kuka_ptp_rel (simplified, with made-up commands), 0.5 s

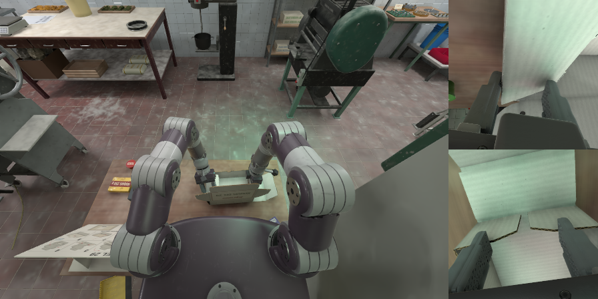R joints -6 30 62 75 0 12 -88, 389 -151 84, 1 0 -100, -100 -7 -1, 75. L joints -10 63 22 82 25 46 -12, 333 74 80, -53 -22 -82, 8 -97 21, 48. Torso joints 883. Base. Head 0 54. Camera 11 1 909, 58 0 -81, 0 -100 0

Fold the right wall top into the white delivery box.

R: GRIP(77.4)
L: PTP_REL {A1 -0.88, A2 0.66, A3 -0.15, A4 -0.72, A5 0.61, A6 0.10, A7 0.37}
L: GRIP(47.2)
